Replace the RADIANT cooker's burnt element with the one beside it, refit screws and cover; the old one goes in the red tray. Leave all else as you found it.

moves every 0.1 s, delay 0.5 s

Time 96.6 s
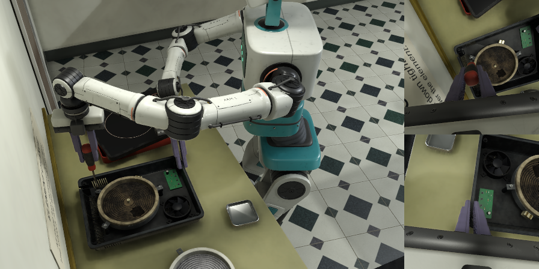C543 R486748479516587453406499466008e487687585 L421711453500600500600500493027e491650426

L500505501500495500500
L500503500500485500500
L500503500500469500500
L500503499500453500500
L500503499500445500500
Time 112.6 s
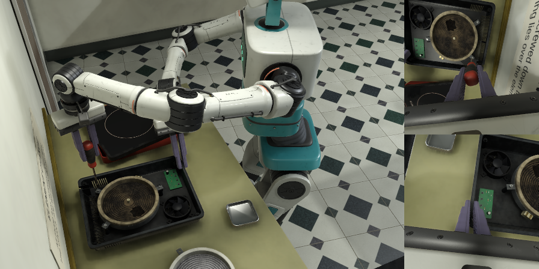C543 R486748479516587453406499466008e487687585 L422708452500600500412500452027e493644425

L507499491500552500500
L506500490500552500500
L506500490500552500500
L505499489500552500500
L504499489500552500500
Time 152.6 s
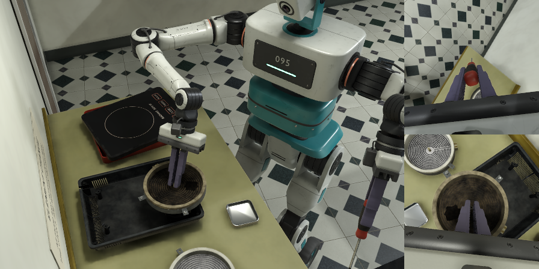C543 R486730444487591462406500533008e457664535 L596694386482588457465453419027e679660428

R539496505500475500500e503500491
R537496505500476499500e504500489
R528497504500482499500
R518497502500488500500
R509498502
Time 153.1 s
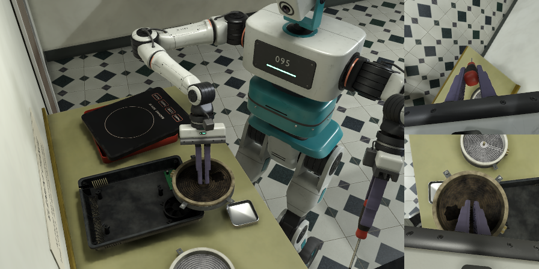C543 R508729446506592460401500483008e458663532 L596694386482588457465453419027e679660428

R502498501499499500500
hold
hold
R500499500 B499500499
B494500489
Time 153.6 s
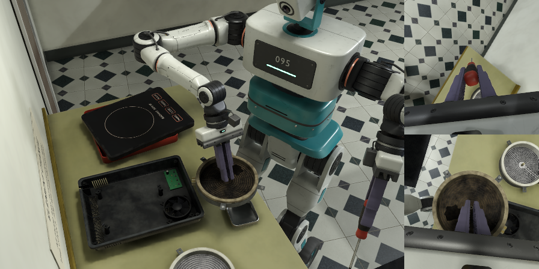C543 R523728448520592465413500451008e460663527 L596694386482588457465453419027e679660428

B484500471
L499499502 B475501455
R500497503 B471501448
R500498502 L500499501 B473501452
B480501465
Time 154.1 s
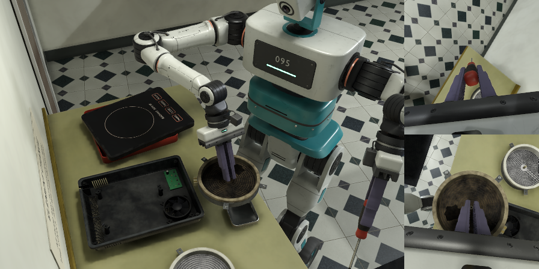C543 R523728448520591464413500451008e460663530 L596695386482588457465453419027e678660428

R500499499 B490501484
R501499498 L502500498
R500499498
L500500500
hold
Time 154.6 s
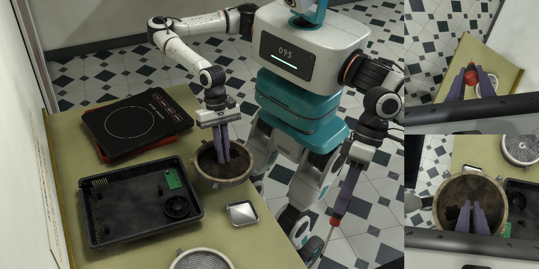C543 R520728470513591461406500467008e471663561 L581694396475588460452453426027e668659423

hold
hold
R500505501
R500511502
R500513503
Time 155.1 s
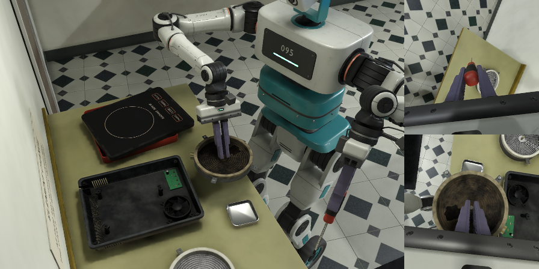C543 R520728471513591462405500468008e472663561 L580695397474588461451453426027e669660423

R500511502
R500507502
R500501501
hold
hold
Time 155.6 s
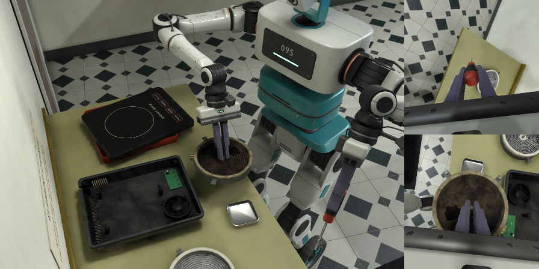C543 R520731472513591461405500468008e472666562 L580695397474588461451453426027e669660423

R500504500
R500511500
R500519500
R500524500
R500527500
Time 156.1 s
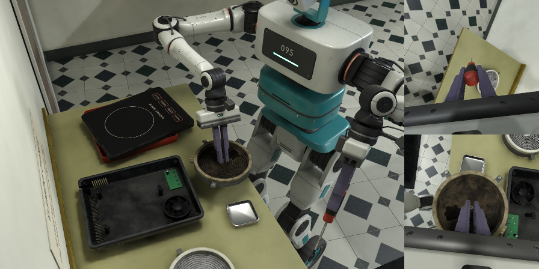C543 R520734472513591461405500468008e472667562 L580695397474588461451453426027e669660423

R500526500
R500520501
R500513501
R500508500
R500506501
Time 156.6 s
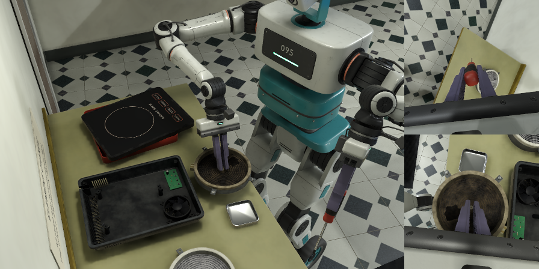C543 R520746472513591461405500468008e472673562 L580695397474588461451453426027e669660423

R500502501500499500500
R500500501
hold
hold
R500499500
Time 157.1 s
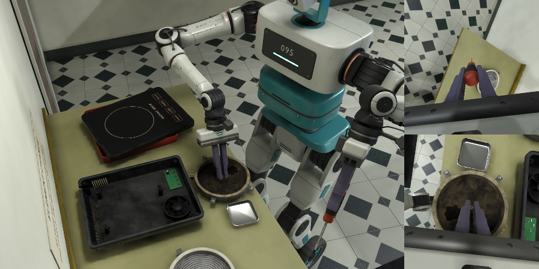C543 R520754472513591461405500468008e473678561 L580695397474588461451453426027e669660423

R500500500500500500517
hold
hold
hold
hold
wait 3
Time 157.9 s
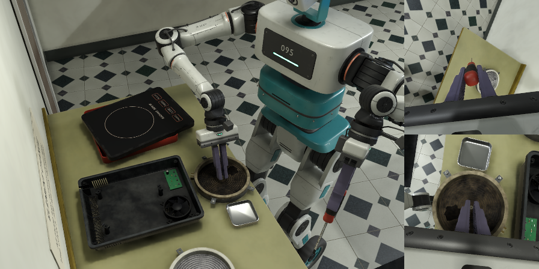C543 R520754472513591461406500467018e473678562 L580695397474588461451453426027e669660423

R500491500e499492499
R500480500e498486499
R500466500e497480500
R497456498500501500500
R487459486501505500500
R477471473502509500503
R469484464501512500500
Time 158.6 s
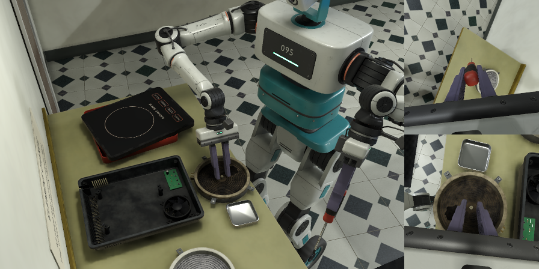C543 R520749472513591461406500467025e473675561 L580694397474588461451453426027e669660423

R464492460501514500500
R462495459500515500500
R463496458500515501500
R462496458500515501500
R462496458499515501500
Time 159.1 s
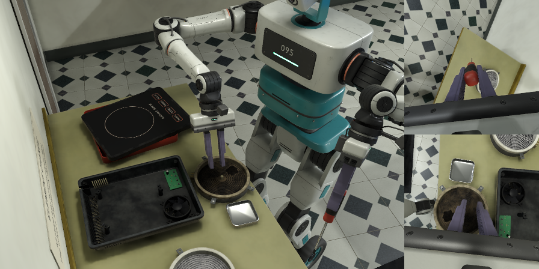C543 R511732462509592462402500479028e473666556 L580695397474588461451453426027e669660423

R463496459498515501500
R465496462498514501500
R473497471499510501500
R482499481499507501500
R491499490
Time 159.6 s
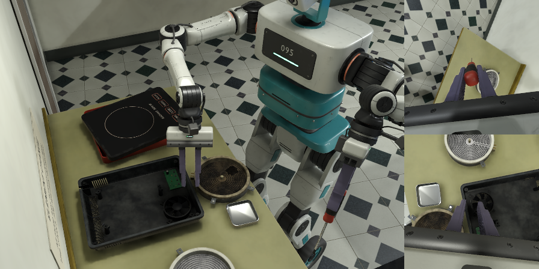C543 R490729439498592462400501507028e481665539 L580694397474588461451453426027e669660423

R497500497
hold
hold
B501500501
B505500510
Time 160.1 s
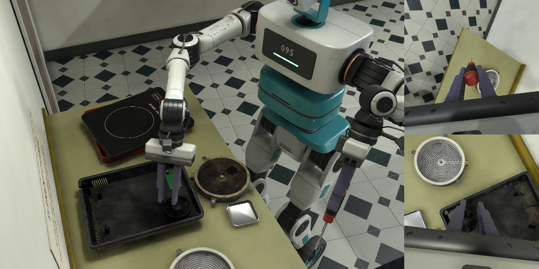C543 R477728426492592462403501523028e490665527 L580695397474588461451453426027e669660423

B512500526
R501501498 L501500499 B521501544
B527502556
B529502562
B529501561
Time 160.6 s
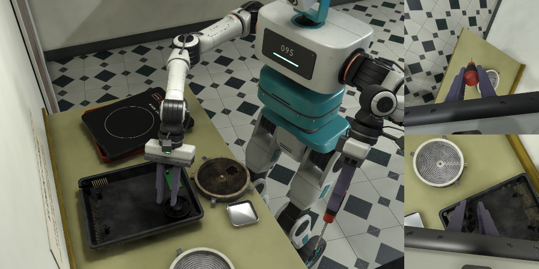C543 R478728424491592461402500522028e490665525 L581694396475588460452453426027e669660423

B525501553
B519501540
B511500523
L500499501
R498499502 L498499501
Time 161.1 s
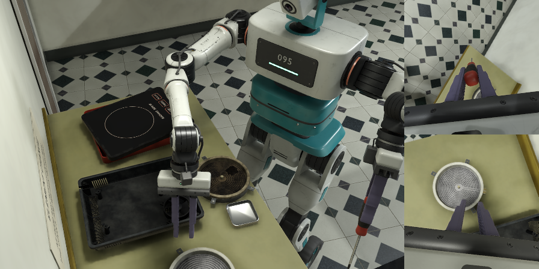C543 R495728392500592460400500502028e486665494 L602694386483588456468453418027e682660431

hold
hold
hold
hold
R500506499
